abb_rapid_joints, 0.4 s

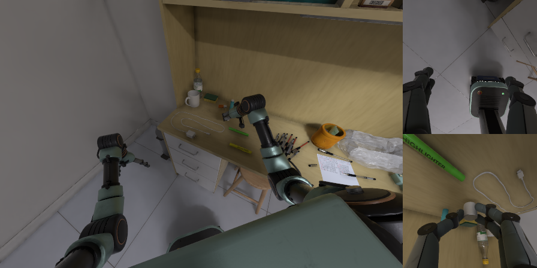R joints 22 22 101 24 -85 -88, 633 -334 853, 59 5 -80, -5 100 3, 16, tips 0 -17 144, 12 17 146, -12 15 146. L joints 24 0 81 0 -105 90, 544 237 702, 0 0 -100, 0 -100 0, 126, tips 0 75 145, 12 -74 147, -12 -74 147. Torso joints 615. Camera 128 -23 1373, 62 -18 -76, -28 -96 0
T_ROB_R: MoveAbsJ [21.9,21.8,100.9,24.0,-85.2,-87.5], vmax, fine, tool0;
T_ROB_R: g_MoveTo 15.9;
T_ROB_R: Set_thumb [0.0,-17.0,144.2];
T_ROB_R: Set_index [11.5,16.7,146.1];
T_ROB_R: Set_middle [-11.5,15.2,145.8];
T_ROB_L: MoveAbsJ [24.3,-0.2,80.8,-0.2,-105.0,90.0], vmax, fine, tool0;
T_ROB_L: g_MoveTo 126.1;
T_ROB_L: Set_thumb [0.0,75.2,145.4];
T_ROB_L: Set_index [11.5,-74.1,146.5];
T_ROB_L: Set_middle [-11.5,-74.1,146.5];
Set_torso [614.6];

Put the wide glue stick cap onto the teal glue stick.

T_ROB_R: MoveAbsJ [41.2,20.2,75.5,19.0,-82.0,-89.5], vmax, fine, tool0;
T_ROB_R: g_MoveTo 0.2;
T_ROB_R: Set_thumb [0.0,6.1,133.2];
T_ROB_R: Set_index [11.5,-4.3,137.0];
T_ROB_R: Set_middle [-11.5,-3.8,137.7];
T_ROB_L: MoveAbsJ [24.2,-0.1,80.9,-0.2,-105.1,90.0], vmax, fine, tool0;
